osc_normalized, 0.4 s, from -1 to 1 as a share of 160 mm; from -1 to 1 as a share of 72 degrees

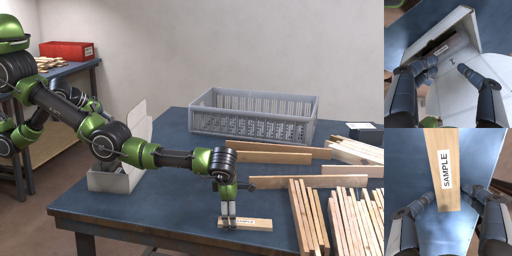R 470 -784 18, 6 -8 -99, -79 -62 0, 53, tips 0 -35 146, 12 34 146, -12 35 146. L 393 -217 163, 25 -34 -91, 96 -3 27, 36, tips 0 27 145, 12 -27 146, -12 -27 146. Base. Camera -372 -1494 717, 65 68 -34, 72 -69 -1

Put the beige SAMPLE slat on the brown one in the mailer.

[0.000, 0.002, 0.056, 0.000, 0.000, 0.000, 0.53, 0.000, 0.035, 0.000, 0.000, -0.025, 0.000, 0.000, -0.025, 0.000, 0.000, 0.000, 0.000, 0.000, 0.000, 0.000, 0.51, 0.000, 0.001, 0.005, 0.000, 0.005, 0.006, 0.000, 0.001, 0.006, 0.000, 0.000, 0.000]
